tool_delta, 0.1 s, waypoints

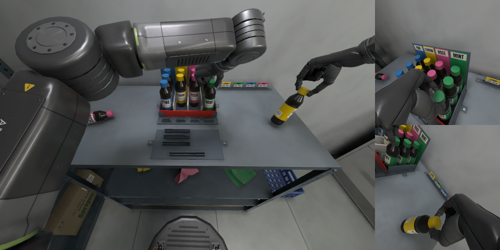R 393 233 371, 0 100 0, -39 0 92, 13, tips 15 27 124, 15 65 125, 7 45 63, -10 43 56, -22 41 51. L 89 240 432, 25 91 33, 77 2 -64, 12, tips 15 -29 124, 15 -66 125, 7 -45 63, -10 -43 56, -22 -42 51. Base. Head 2 40. Camera 1291, 0 74 67, 100 1 0

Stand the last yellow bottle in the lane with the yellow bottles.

R516503468500500500487t501517495i503484495m500500500r500500500l501498502 L499500501500500500501t500501500i500499500m500501500r500500500l500500500 B500500500 E500496
